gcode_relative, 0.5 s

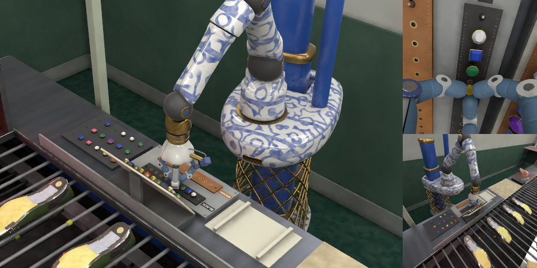R 440 -103 22, -2 -2 -100, 77 -63 0, 8, tips 0 -13 133, 10 6 132, -10 6 133. Base. Camera 1563 471 1068, -75 -34 -57, -42 91 2

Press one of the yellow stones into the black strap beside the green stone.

G91 G1 X0.4 Y0.4 Z-15.7 A0.0 B0.0 C0.0 S0.0
M100 (thumb) 0.0 1.2 -1.0
M100 (index) -0.5 -1.5 -0.1
M100 (middle) 0.2 -1.8 -0.9
